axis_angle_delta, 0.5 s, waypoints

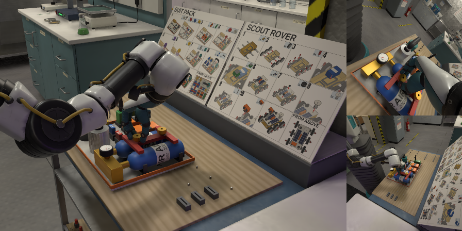R 469 -353 77, 0 0 -100, 23 97 0, 21, tips 15 29 125, 24 65 125, 7 64 125, -10 40 66, -22 40 59. Base. Camera -265 -833 535, 81 41 -42, 45 -89 0

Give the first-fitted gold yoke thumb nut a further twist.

position: -0.1 0.0 0.0; rotation: 0.00 0.01 -1.00 21.9; gripper: 0.1; thumb: 0.4 3.4 -1.4; index: -0.2 -1.5 -0.5; middle: -0.1 -1.5 -0.7; ring: 0.0 0.0 -0.4; little: 0.1 0.0 -0.3
base: 0.0 0.0 0.0
